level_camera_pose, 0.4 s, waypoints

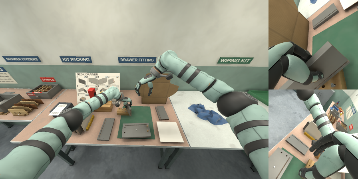R 53 310 383, -1 99 -15, -100 0 6, 40, tips 13 13 104, 17 66 105, 3 66 105. L -53 550 510, 1 100 0, -89 0 -45, 9, tips 12 -28 105, 18 -49 106, 3 -51 105. Base. Camera 630, 0 59 81, 100 0 0
R513577346499599485400500506040t500500500i500500500m500500500 L487638378501600500411500455009t500500500i500500500m500500500 B500500500

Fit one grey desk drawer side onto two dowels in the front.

L487635378501600500411500455000t501487496i499509497m500503498
